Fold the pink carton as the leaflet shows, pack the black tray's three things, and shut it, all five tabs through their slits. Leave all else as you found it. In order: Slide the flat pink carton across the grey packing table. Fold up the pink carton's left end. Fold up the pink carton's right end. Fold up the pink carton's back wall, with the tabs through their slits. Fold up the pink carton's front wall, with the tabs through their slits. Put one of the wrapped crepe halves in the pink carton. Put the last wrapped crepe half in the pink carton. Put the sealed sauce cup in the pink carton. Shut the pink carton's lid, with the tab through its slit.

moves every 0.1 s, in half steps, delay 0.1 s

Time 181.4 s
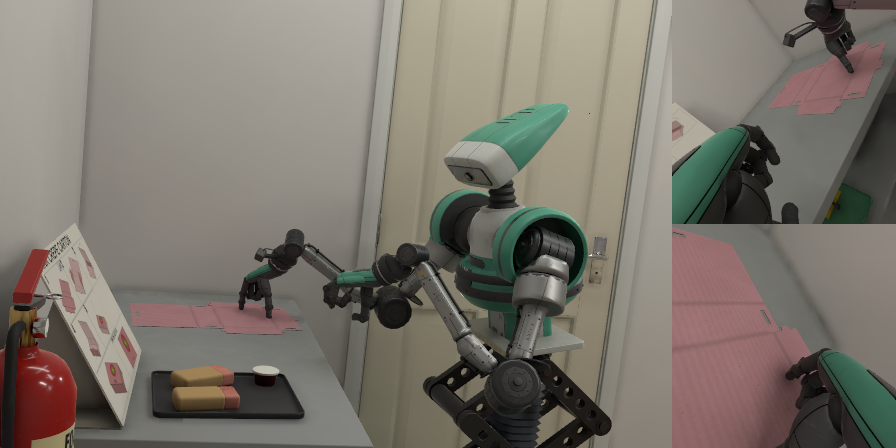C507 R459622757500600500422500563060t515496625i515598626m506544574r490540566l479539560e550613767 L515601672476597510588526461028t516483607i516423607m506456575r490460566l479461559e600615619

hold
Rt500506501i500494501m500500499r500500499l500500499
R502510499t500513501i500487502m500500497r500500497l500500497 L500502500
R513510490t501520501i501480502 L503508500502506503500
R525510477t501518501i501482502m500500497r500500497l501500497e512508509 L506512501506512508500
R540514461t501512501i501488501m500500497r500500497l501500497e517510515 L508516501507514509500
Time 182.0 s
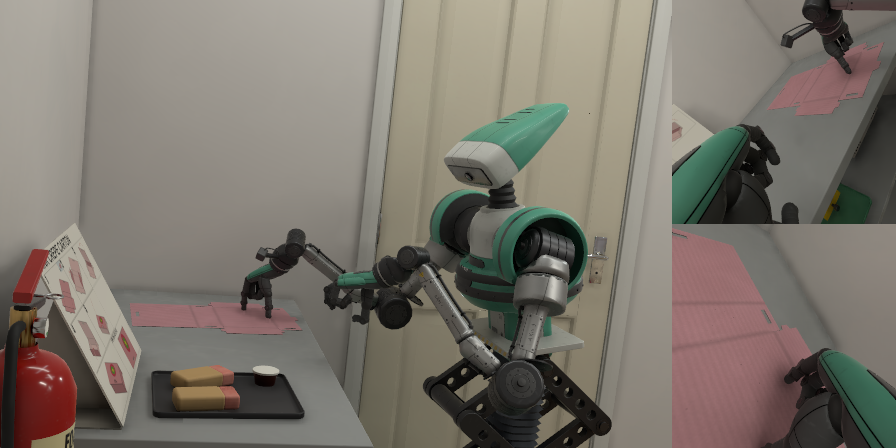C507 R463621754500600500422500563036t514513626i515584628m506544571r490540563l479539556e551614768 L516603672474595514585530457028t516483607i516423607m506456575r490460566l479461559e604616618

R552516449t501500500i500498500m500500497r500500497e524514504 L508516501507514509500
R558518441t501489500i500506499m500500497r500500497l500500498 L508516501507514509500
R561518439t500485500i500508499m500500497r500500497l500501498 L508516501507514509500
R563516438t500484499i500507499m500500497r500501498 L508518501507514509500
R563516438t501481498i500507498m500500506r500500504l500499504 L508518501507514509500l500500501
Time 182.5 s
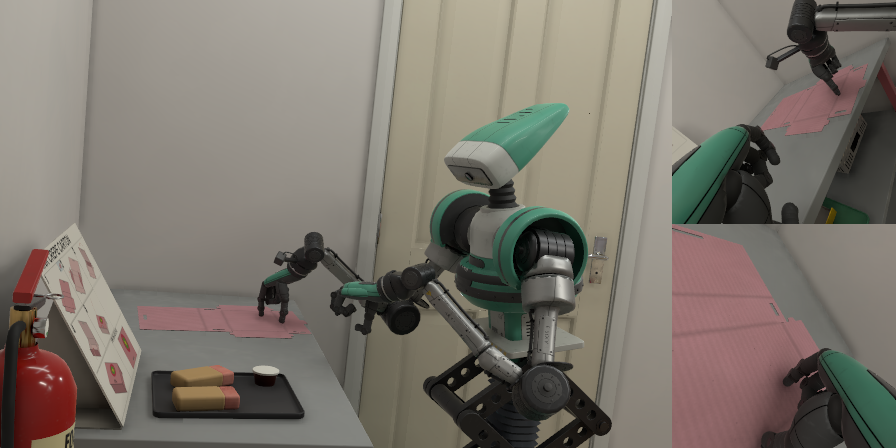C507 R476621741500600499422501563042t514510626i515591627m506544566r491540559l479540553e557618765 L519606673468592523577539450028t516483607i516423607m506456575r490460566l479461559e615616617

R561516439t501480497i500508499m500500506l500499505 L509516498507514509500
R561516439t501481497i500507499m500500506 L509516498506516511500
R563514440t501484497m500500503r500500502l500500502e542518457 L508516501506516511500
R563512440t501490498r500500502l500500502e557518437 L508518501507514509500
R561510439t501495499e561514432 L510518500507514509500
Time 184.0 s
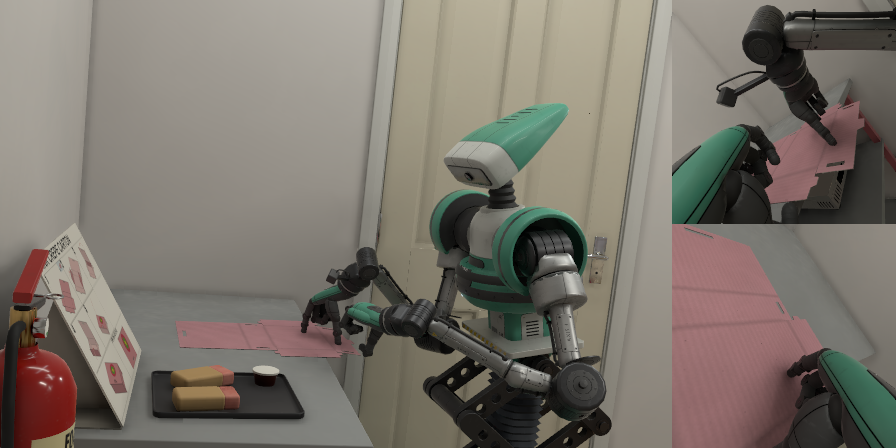C507 R506622712498600500422499563063t516495625i516602624m506543574r490540566l479539560e580623742 L522614675463582543554557438028t516483607i516423607m506456575r490460566l479461560e627613613

R521514491t499504500i500485503e522500493 L485502522
Ri500485503
Ri500484503 L498500501
R504514499t500501500
R504512499499498493500i500483502
R501500502499494493500t499500500
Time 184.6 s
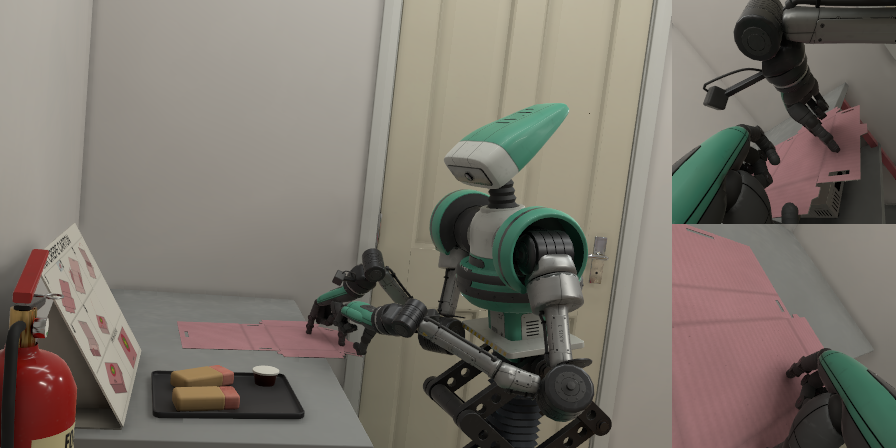C507 R508622711498600501422498563060t515497624i515601625m506543574r490540566l479539560e582623741 L520615678464582545551558437028t516483607i516423607m506456575r490460566l479461560e624614614

R497488502498488494500t499500500i501483502
R485486507496472495500e482502519
R474488513498458497500t500499500i500498501e466506547
R479492512499468498500t500498500i499510499e471504544
R492496506500488500500i499513498
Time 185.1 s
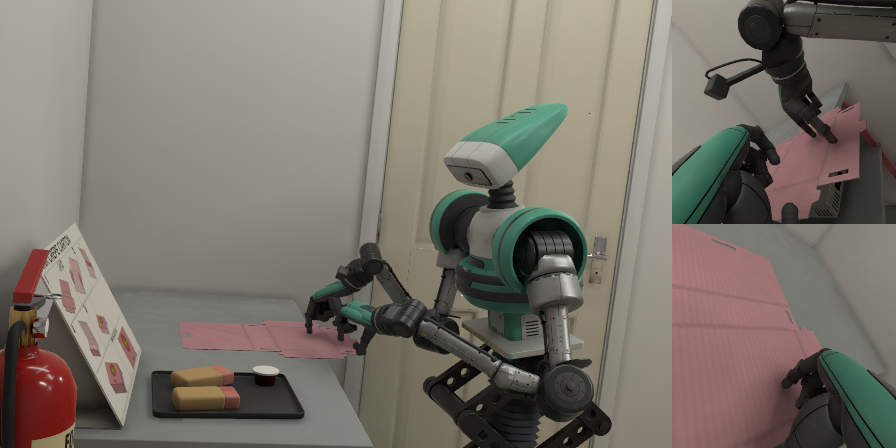C507 R505620713501600500410501544053t515496624i516586627m506543574r490540566l479539560e576624748 L520615678464582545551558437028t516483607i516423607m506456575r490460566l479461560e624614614

hold
R502500499i500505499
hold
hold
R497498502500494500500e491500512
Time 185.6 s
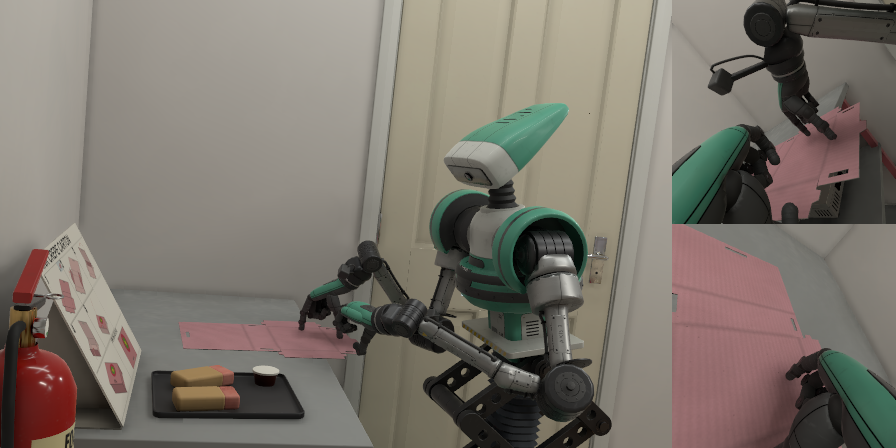C507 R504620713501600500409500542061t515495624i515598625m506543574r490540566l479539560e576623749 L520615678464582545551558437028t516483607i516423607m506456575r490460566l479461560e624614614

R492496506500484500500e481500530
R486494508498478501500e479500537
R485494510498478501500
R483494511500470500500
R477492513500460500500e487498538
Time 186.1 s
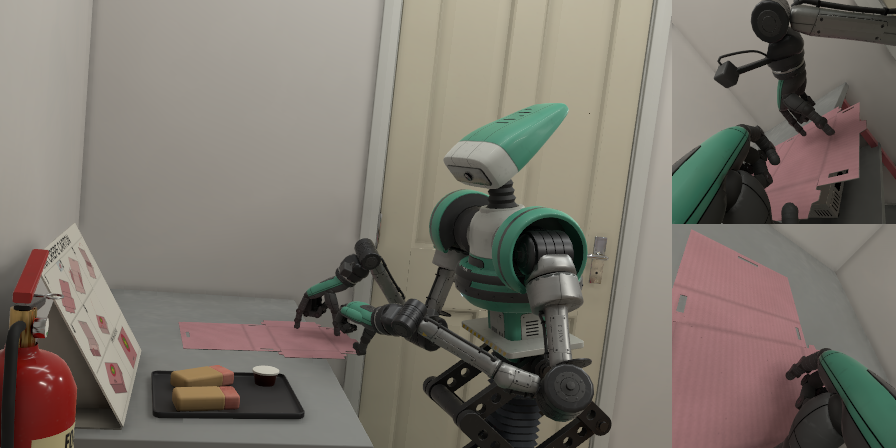C507 R501619715500600500404500527061t515495624i515598625m506543574r490540566l479539560e572624756 L520615678464582545551558437028t516483607i516423607m506456575r490460566l479461560e624614614

R471492515498454501500e472494561
R468492515498452501500e460486578
R470494516500450500500e465484571
R471494515500450500500e477486551
R479504512497462500500
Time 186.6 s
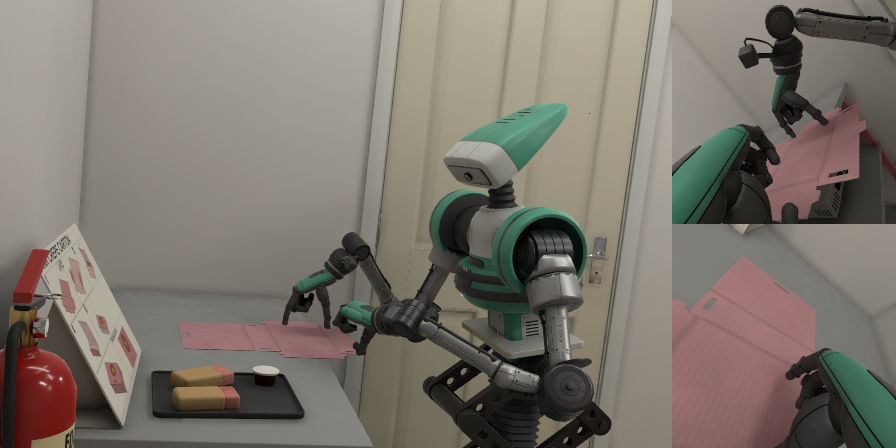C507 R494617719500600501401500483061t515495624i515598625m506543574r490540566l479539560e564620772 L520615678464582545551558437028t516483607i516423607m506456575r490460566l479461560e624614614

R488518507497480500500
R495526504500494500500
R498526501
R500518500
hold
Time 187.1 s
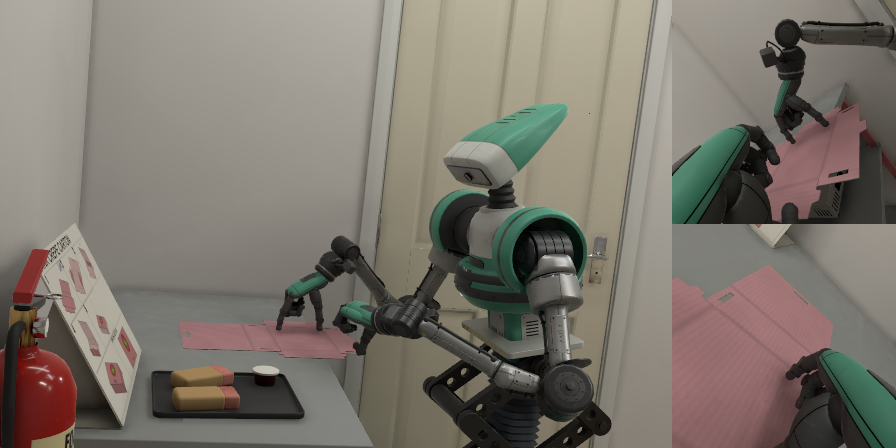C507 R491622720500600500405500470061t515495624i515598625m506543574r490540566l479539560e566621775 L520615678464582545551558437028t516483607i516423607m506456575r490460566l479461560e624614614

hold
R502504499
R502506499t501501500
R500506500
hold
hold
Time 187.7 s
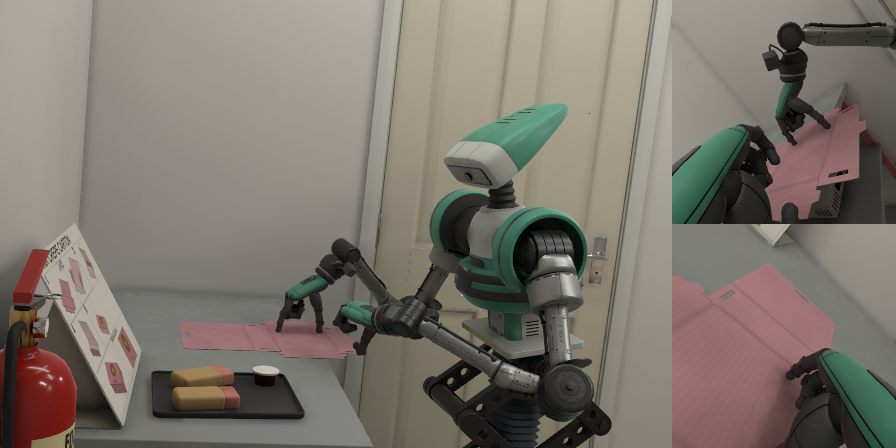C507 R491622720499600500404499470061t514495624i515598625m506543574r490540566l479539560e567621775 L520615678464582545551558437028t516483607i516423607m506456575r490460566l479461560e624614614

L493528498
L486554496
L488560497
L491548505
Rt502502501i501500501 L487528516
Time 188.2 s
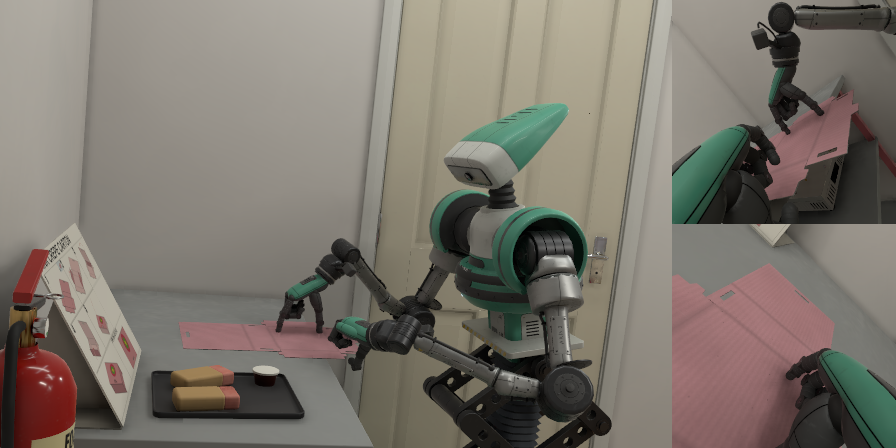C507 R491622720499600500404499470061t514495624i515598625m506543574r490540566l479539560e567621775 L518626678464582545551558437028t516483607i516423607m506456575r490460566l479461560e625615617

L479512525
L477498526
L480488523
Ri500500499 L488474514
Ri500500499 L495462507
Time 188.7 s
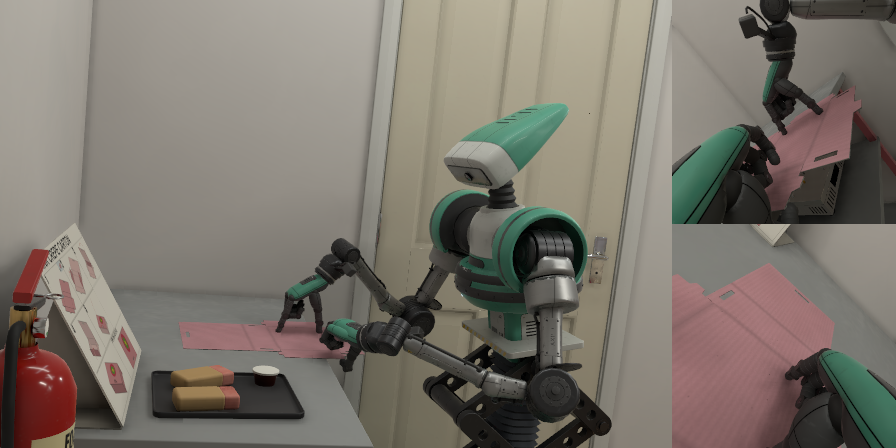C507 R491622720500600500404500470060t515495625i515597626m506543574r490540566l479539560e567621775 L513624683464582545551558436028t516483607i516423607m506456575r490460566l479461560e619618619

Ri500500499 L497452510
Ri500501498 L494448518
L492452532
Ri501502497 L489460544e461510525
Rt502503500i501502498 L485474552498500497500t501499499e458512533
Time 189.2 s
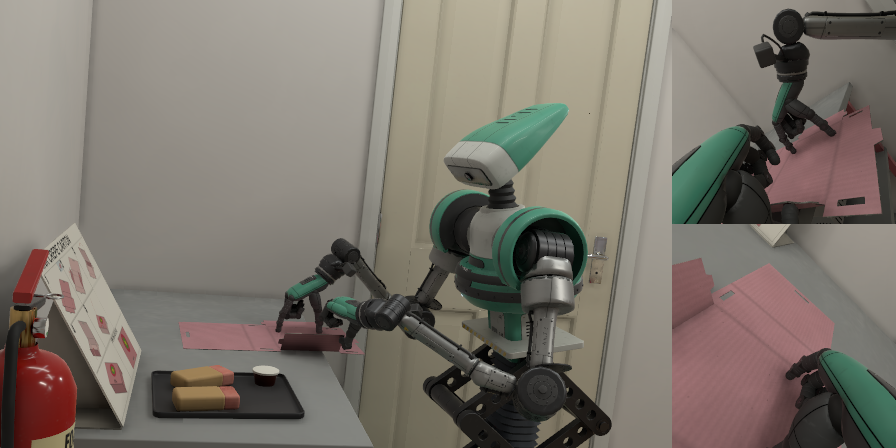C507 R491622720500600500404500470061t515495625i515599624m506543574r490540566l479539560e567621775 L511612691464582544552557436028t516483607i516423607m506456575r490460566l479461560e611618621

Ri500502499 L485490558493500495500
R502506499i500501500 L483510556490498490500
Ri500500501 L485524552487498490500
Ri500499501 L488534543486500488500
Ri500499501 L490538533486500488500
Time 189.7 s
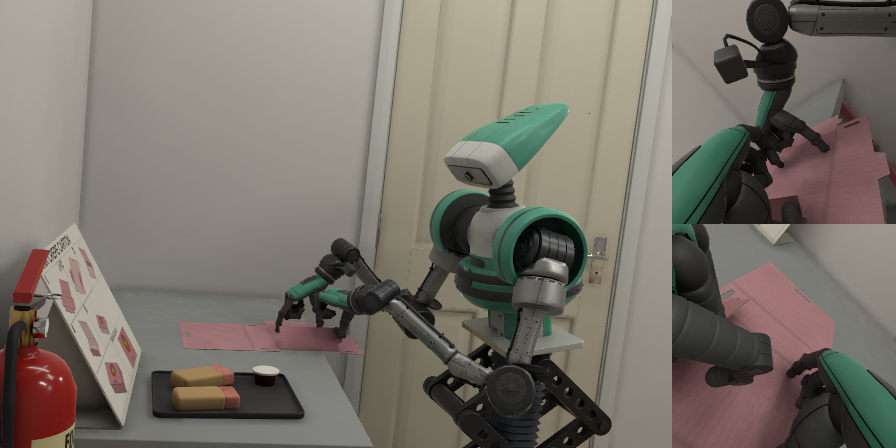C507 R491622720500600500405500470061t515495624i515600624m506543574r490540566l479539560e567621775 L508616703470588536556547432027t517482606i516423607m506456575r490460566l479461560e600620630

Ri500499501 L493538521491500492500t500501500
Ri500498501 L496534514496500495500
Ri500498501 L498522507
L498512501
Ri500498501 Lt500501500
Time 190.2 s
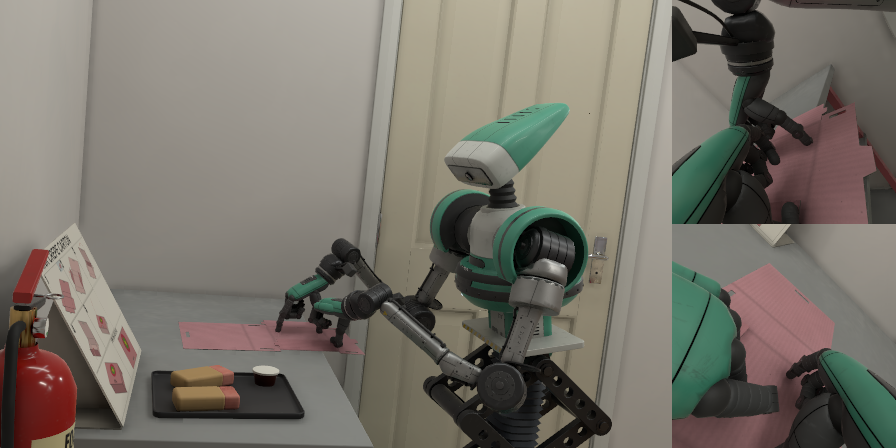C507 R491622720499600500405499470061t515496624i515600625m506543574r490540566l479539560e567621775 L508622706474591532558541429027t516482606i516423607m506456575r490460566l479461560e598620632

L499506498
Ri500497501 L501486492504500505500
L502462480509500508500
Rt501502501 L508452465514500512500
L514456456514500512500e535498473
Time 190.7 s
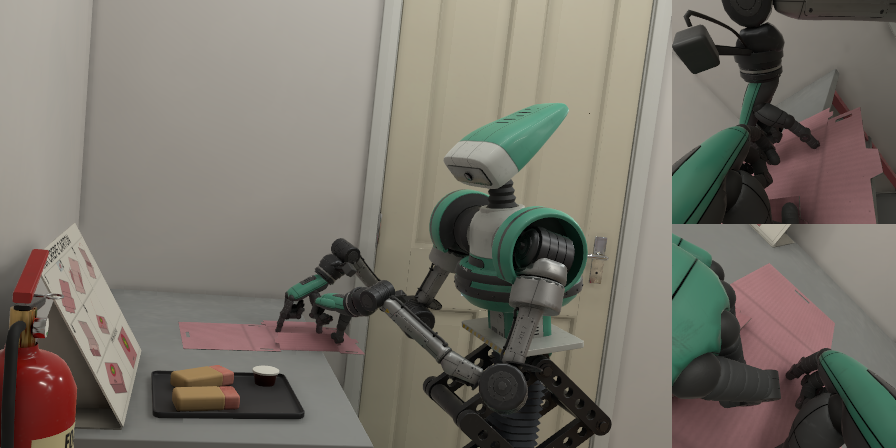C507 R491622720500600500405500470061t515495624i515599625m506543574r490540566l479539560e567621775 L509615701469587537555548432028t516483606i516423607m506456575r490460566l479461560e600620629

L516472446513500510500e541496468
R500506500 L515482445508500507500e537492466
R500500500i501497501 L510480454496496495500
R501490502 L502470470486490486500
R500472500 L496462488480482481500
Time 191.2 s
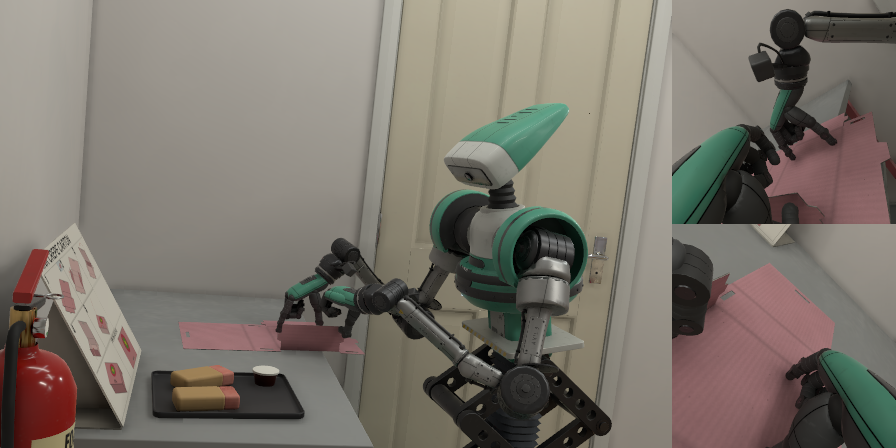C507 R491621720500600500404500470058t516497625i515596626m506543574r490540566l479539560e566621775 L511608690470589534560545434028t516483606i516423607m506456575r490460566l479461560e604618622

R500462500t499499500i500500499 L494460502481480482500
R500472500i500502499 L497470505489486489500
hold
hold
hold
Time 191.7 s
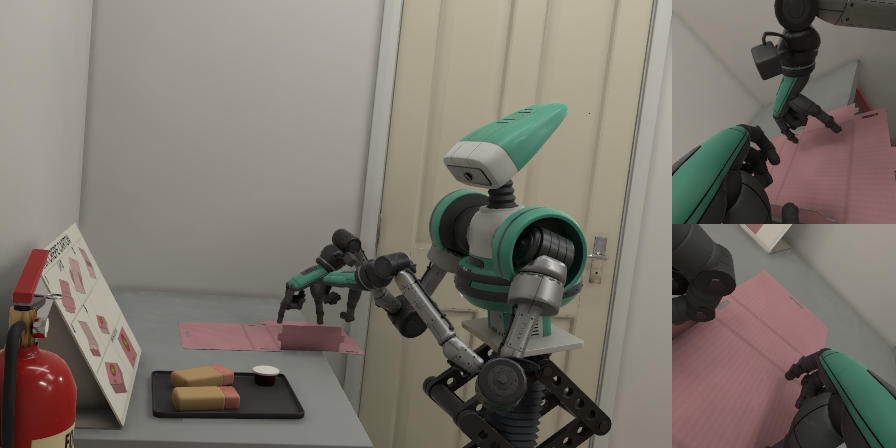C507 R491616720500600500404500470060t515496625i515598625m506543574r490540566l479539560e563620773 L511604690474593525568536437028t516483606i516423607m506456575r490460566l479461560e595616623

R504494512497482505500t500504500i500494500 L487500513495484491500t499506506i499494506
R506488523492466509500t500508499i500488494 L473498527489468483500t499510512i499489514
R506486531490460510500t500510495i500488491 L467494536488462481500t499513515i499486516
R509488531490458510500t500509490i500489484 L469494535490460480500t498514511i500489510
R510488528491458512500t500511483i500491487 L471496531490460480500t501509506e430472540
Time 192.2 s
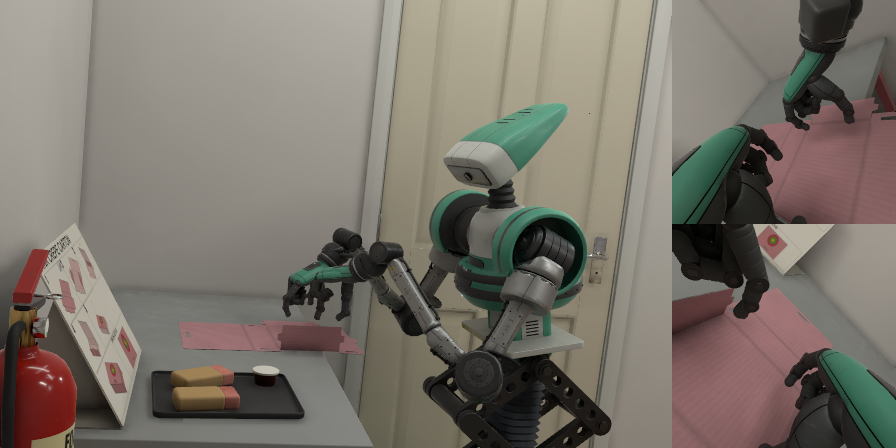C507 R492614725494600493416491446040t515507620i516582615m506543574r490540566l479539560e568620782 L505603696482598512586522455051t515498622i515407625m506456575r490460566l479461560e582614634

R508488527491460512500t500510486i500497492 L474500528489460483500t502505502i500496501e429458520
R507490528492460509500t500505492i501498498 L481512520492460483500e441458506
R506492531492460509500t500502499i500499499 L487526516496458485500t499501500e456466499
R508494532490460510500t500506499i501493498m500500498r500501498l500500498 L492538509499458488500e471474495
R510496533487460510500t500501499i500499500m500500501r500501500l501500500 L495546504500458490500e479478493
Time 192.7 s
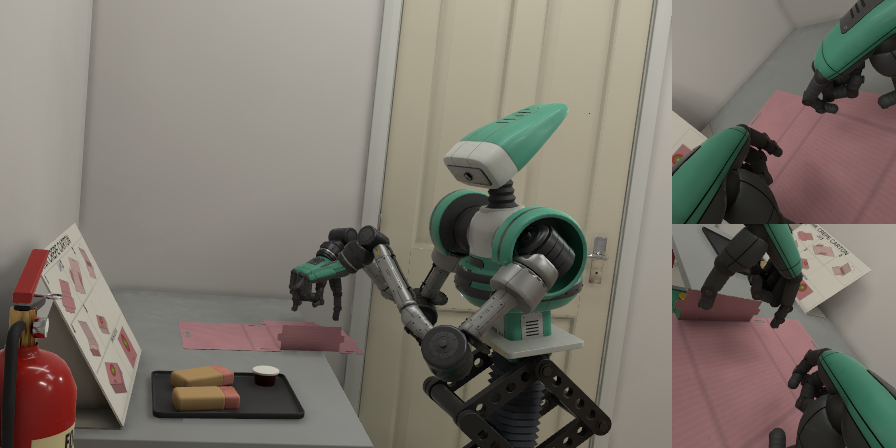C507 R494611732488598482443478421027t516518607i516575607m506543574r490540566l478539559e573618791 L500608700494600501599506490058t515503625i515403626m506456575r490460566l479461560e568605636

R510500535480464510500i500501501m500500501 L498550501500456490500e481480495
R509502541473468511500r500500501l500500501 L500548500501458492500e482480499
R510508545470470511500t500499500 L500540500501472494500e490492503
R510512545470470511500 L500530500500486497500e500502503
R510514545472470510500 L500526500
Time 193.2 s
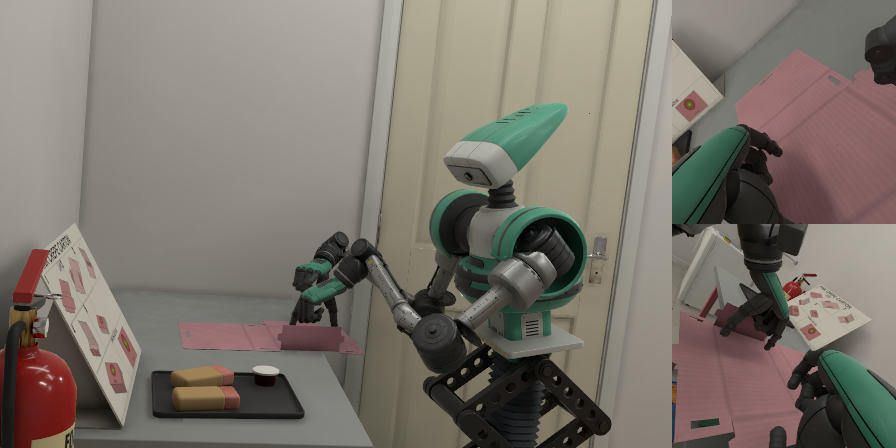C507 R497612742487589456472454416027t516517606i516576608m506543575r490541566l478539560e580619793 L500620700500600500598500519058t515503624i515403626m506456575r490460566l479461560e565602636

R508512542473474511500 L500520500
R505508526482484506500 L500512500
L500504500
R500500500500498500500
hold
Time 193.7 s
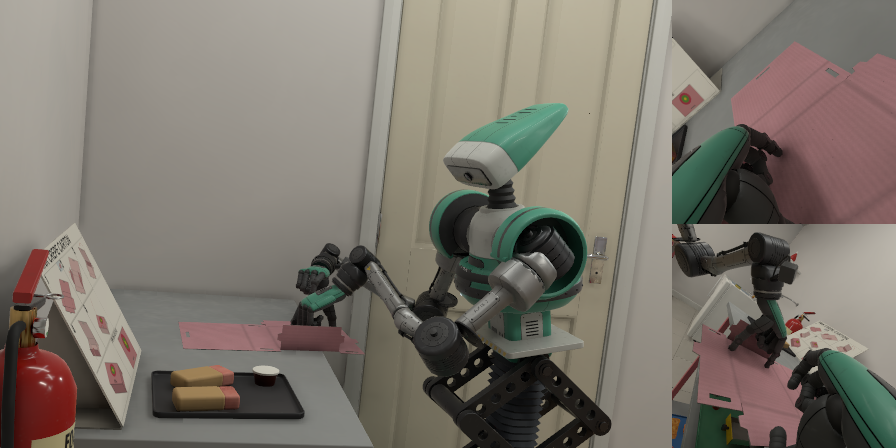C507 R498614748489582443485442420027t516517606i516576608m506543575r490541566l478539560e580619792 L500623700500600500598500520058t515503624i515403626m506456575r490460566l479461560e566603636

hold
L500502500
L500504500
L502504499
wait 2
R500514500502500499500
R503530500 Li500501500
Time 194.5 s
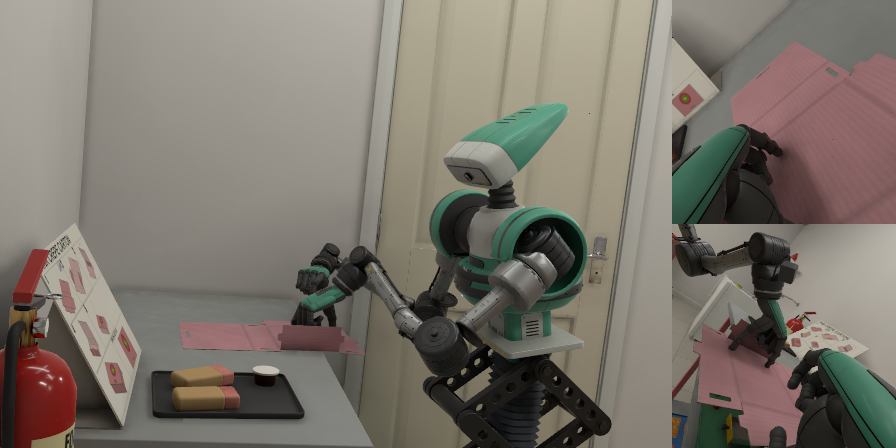C507 R498616748489582444485443419027t516517606i516576608m506543575r490541566l478539560e580619792 L500623700500600500598500520059t515503624i515403625m506456575r490460566l479461560e566603636

R503538500
R503540500
R502542499502500499500 Lt500501500
R498540494
R495528481 Li501501500
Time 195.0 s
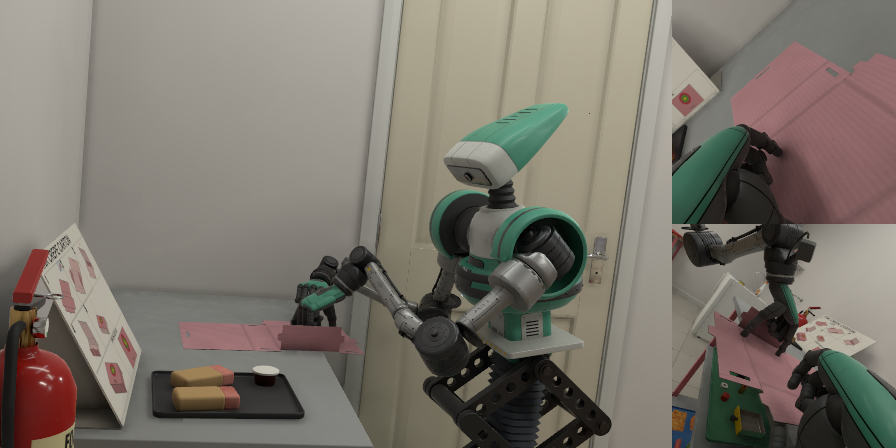C507 R498626747490582444485443419027t516517606i516576608m506543575r490541566l478539560e583620790 L500623700500600500598500520059t515503625i515403625m506456575r490460566l479461560e566603636

R494512469
R494498467
R495488471
R496474482 L501504502
R498462491
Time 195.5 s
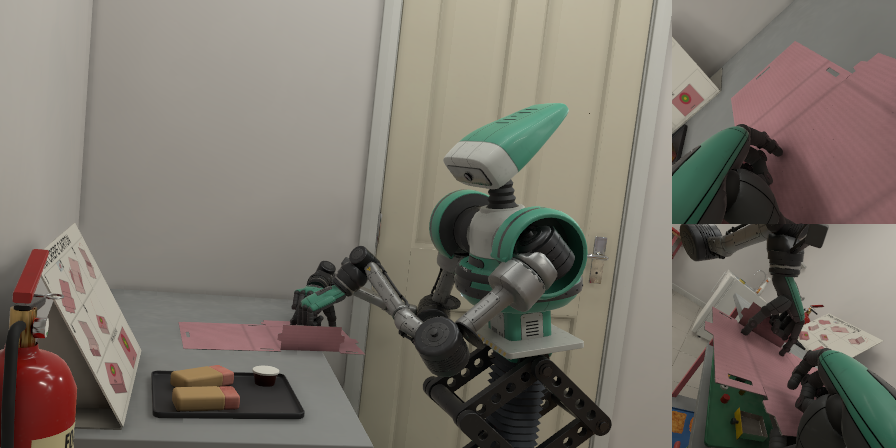C507 R497624740490583444484444419027t516517606i516576608m506543575r490541566l478539560e582621788 L500623700500600500598500520059t515504625i515403625m506456575r490460566l479461560e566603636

R503452490e489500496 Li500501500
R505448481
R508452468
R511462456 Lt501500500
R513476446503500500500 Li500501501
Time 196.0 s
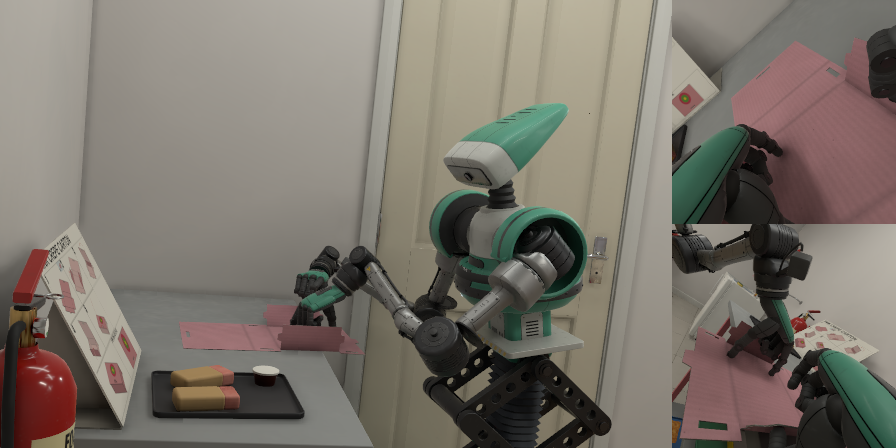C507 R499612732490583445484444419028t516517607i516576608m506543575r490541566l478539560e579621787 L500623700500600500598500520059t515504624i515403625m506456575r490460566l479461560e566603636

R514490443507500499500 Lt501499500
R514508443512500496500
R510524449515500496500
R509534460518500496500
R508538468518500496500 Lt501499500
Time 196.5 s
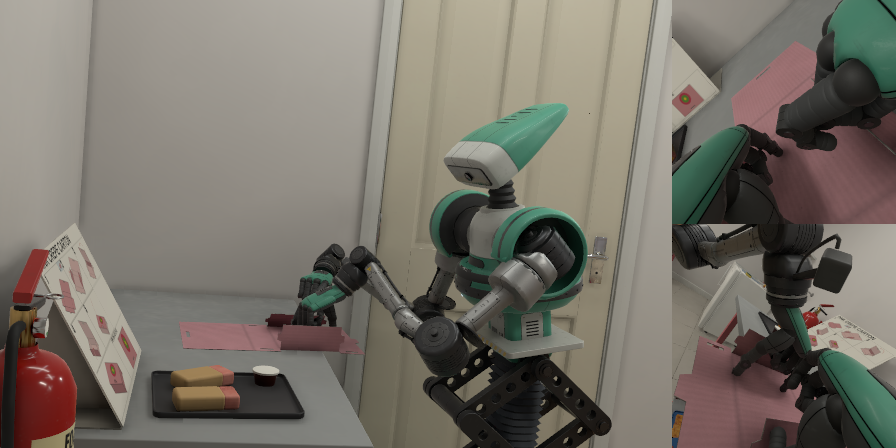C507 R502616720492589455483454413027t516517606i516576608m506543575r490541566l478539560e578621785 L500623700500600500598500520059t515504624i515403626m506456575r490460566l479461560e566603636

R505538478513500497500
R503534485507500499500
R502524493
R502514499t501500500 Li500502500
hold
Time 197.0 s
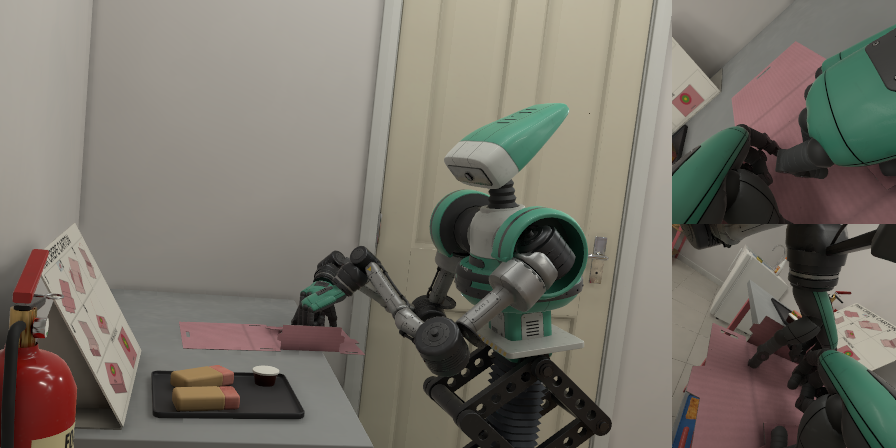C507 R503622717492592461483460410026t515519606i516576608m506543575r490541566l478539560e578621785 L500623700499600500598501520059t515503624i515402625m506456575r490460566l479461560e566603636

R497508500 Li500502500
R498488507493500501500t502498501e504504492
R495464517486500501500t502498501 Li500503500
R492452532481500502500 Lt500500501
R490456546482500504500
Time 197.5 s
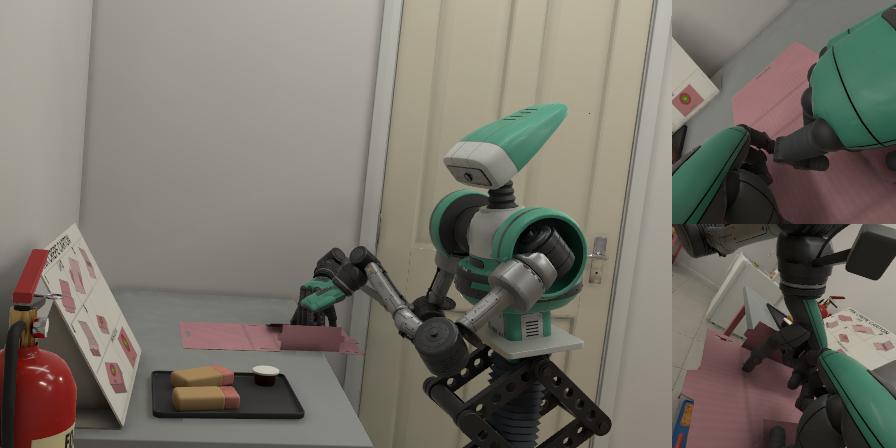C507 R502616721492589455483454413027t517517607i516576608m506543575r490541566l478539560e578622785 L500623700500600500598500520059t515504624i515404625m506456575r490460566l479461560e566603636

R488470556484500502500t499500500
R486480557488500501500
R481474550497496500500 Lt499500499
R473462544507492499500 Li500501500
R454458542512486499500 Li500501501
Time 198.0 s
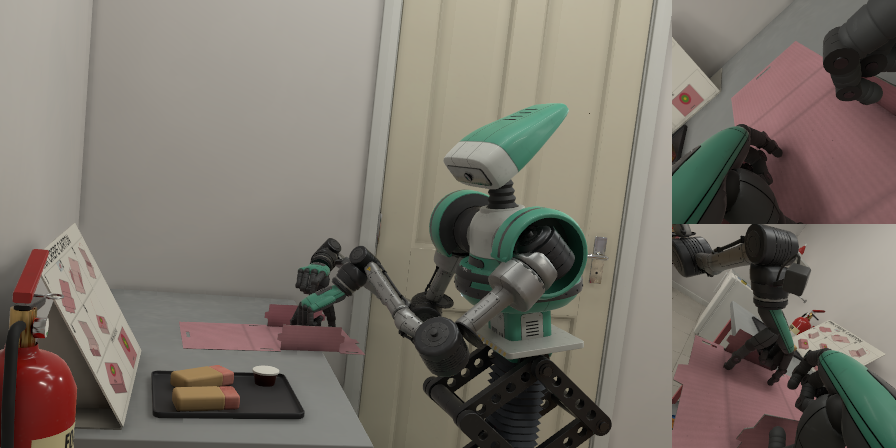C507 R497608734492586449486448415027t516517607i516576608m506543575r490541566l478539560e573619790 L500623700500600500598500520058t515504624i515404625m506456575r490460566l479461560e566603636

R431466539513484497500
R414478533514482499500 Li500500501
R412490524513482500500 Lt500499500
R442496513508490501500 Li501500500
hold
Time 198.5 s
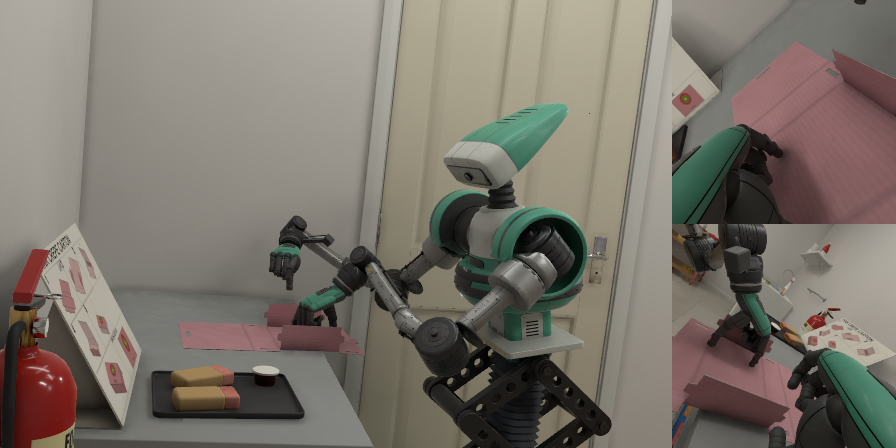C507 R479603742500591458499458409027t516517607i516576608m506543575r490541566l478539560e550605792 L500623700499600500598501520058t515503624i514404626m506456575r490460566l479461560e566603636

hold
R502500499500500500500 Li501499500
R500500500
hold
Ri504494503
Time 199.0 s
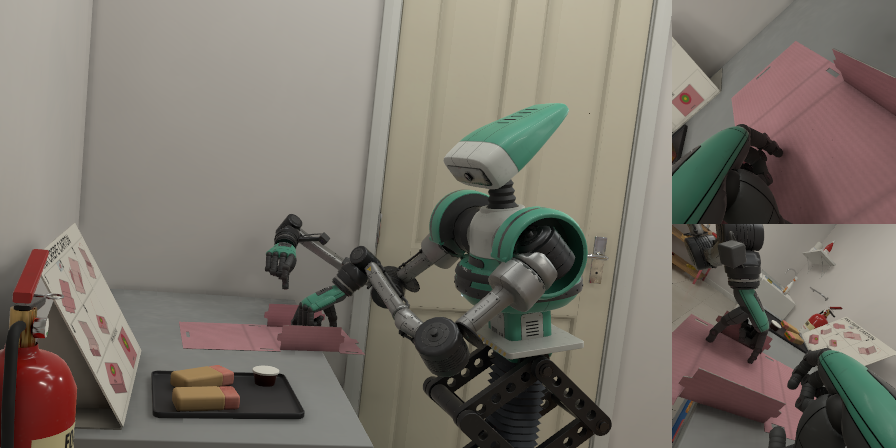C507 R478603742500591458499458409027t516517607i517576608m506543575r490541566l478539560e549605792 L500623700500600500598500520058t515503624i515404626m506456575r490460566l479461560e566603636

Lt500500501i501499499
Ri504494503
Ri502505503 Li500499499
Ri502512503
Ri501513503
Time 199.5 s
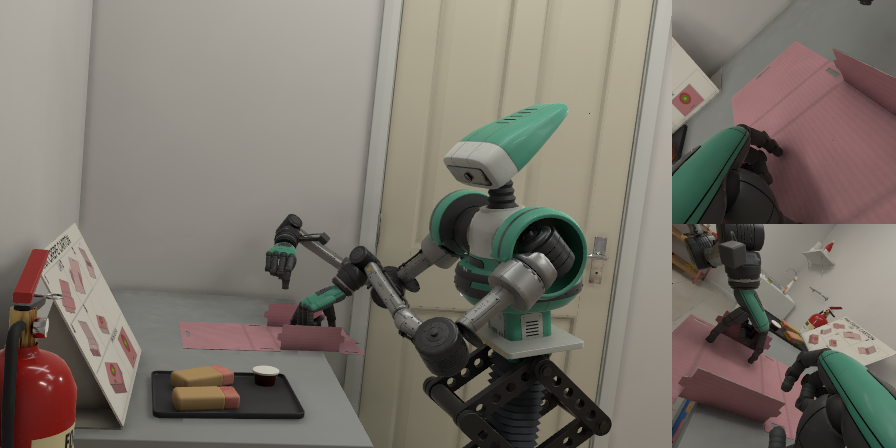C507 R478603742500591458499458409029t516517607i522579614m506543575r490541566l478539560e549605792 L500623700500600500598500520058t515503625i515403625m506456575r490460566l479461560e566603636

Ri501513502
Ri501513501 Li500500501
Ri501513500
Ri501514499 Lt500500499
Ri501514498 Li500501500
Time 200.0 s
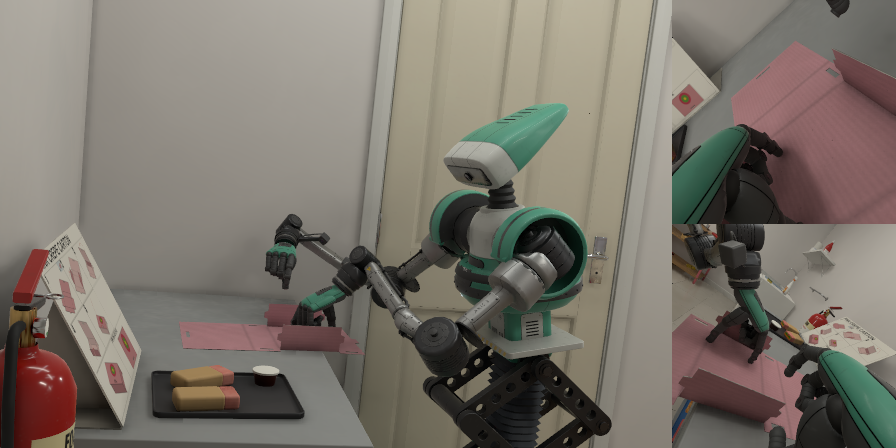C507 R478603742500591458499458409038t516517607i523598615m506543575r490541566l478539560e549605792 L500623700500600500598500520058t515503625i515403626m506456575r490460566l479461560e566603636

Ri501514497 Lt500495501i500507501m500500498r500499499l500500499
Ri501514496 Lt500487502i500514502m500500497r500500497l500500497
R496502501503500500500i501513495 L500500500r500500498l501500498
R477510510510498500500i501511496 L499484506499498498500t500492501i500507501
R456520519518494501500i501508497 L495470519t500504499i500495499m500500501r500500501l500500501
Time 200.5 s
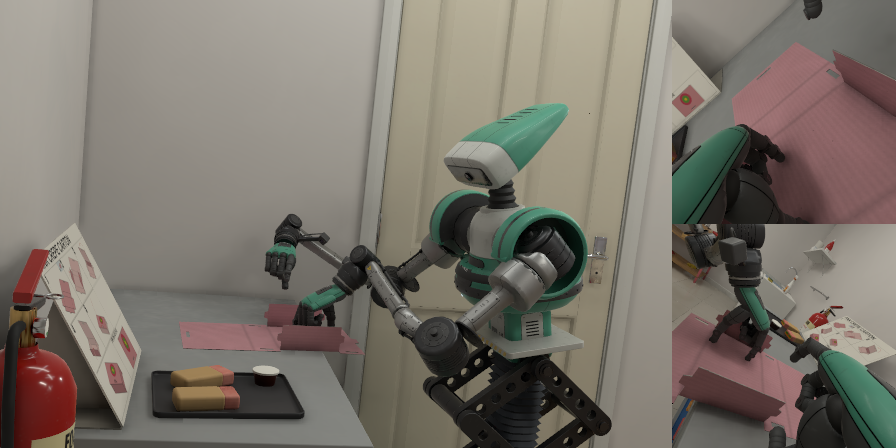C507 R477604743500592461499461408049t516517607i525620609m506543575r490541566l478539560e548604793 L500622701500600500598500520043t515493626i515415627m506456572r490460564l479461558e565603637

R443528527524492501500i501506498 L486472550500498500500t500511498i500488498m500500502r500500502l500500502
R440530530525492503500i500505498 L480488577500496500500t500510498i500489498m500500502
R439530533528492503500i500505499 L475496591500496500500t500506499l500500501e463466575
R438530531528492503500i500504499 L475500591500496500500i500498500e457448562
R438530528528492503500i500504498 L481510569e465452540
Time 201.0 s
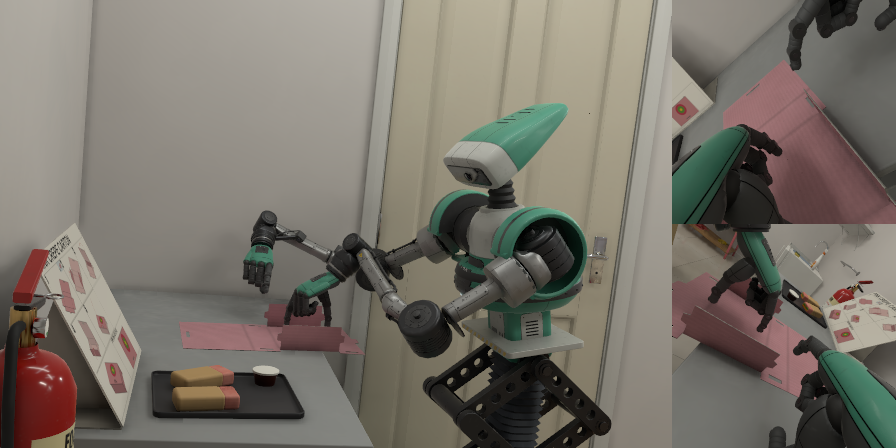C507 R461612752501599484507484402054t516517607i526629606m506543575r490541566l478539560e534590789 L495618720501600499597500523061t515505624i515401625m506456574r490460566l479461560e556595653

R440532527528492503500i500505498 L489524541501498502500e481470520
R443530525527492505500i500505498 L496526518e490486503
R451524521522494503500i501504498 L498522504e496494495
R470514514514496502500i501505497 L500516500e498498494
Ri501505496 Le500498497
